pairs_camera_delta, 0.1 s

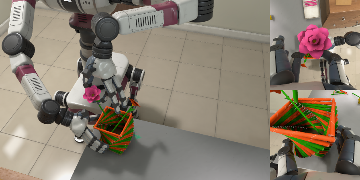R -114 169 1003, 89 38 26, -11 72 -68, 126, tips 0 -75 145, 23 70 146, 0 69 147, -23 69 147. L -121 29 816, -15 89 42, -89 -31 33, 0, tips 0 10 145, 23 -88 140, 0 -8 147, -23 -87 140. Camera 1661, 0 -68 -73

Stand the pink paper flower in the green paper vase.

R: position x=+0 y=+0 z=+0 grip=-1 thumb thumb_x=+0 thumb_y=+1 thumb_z=+1 index index_x=+0 index_y=-1 index_z=+0 middle middle_x=+0 middle_y=-1 middle_z=+0 ring ring_x=+0 ring_y=-1 ring_z=+0 | L: position x=+4 y=+9 z=+18 rotation rx=-0.5 ry=+1.5 rz=+1.5 thumb thumb_x=+0 thumb_y=-5 thumb_z=-2 index index_x=+0 index_y=+0 index_z=+0 middle middle_x=+0 middle_y=+9 middle_z=-3
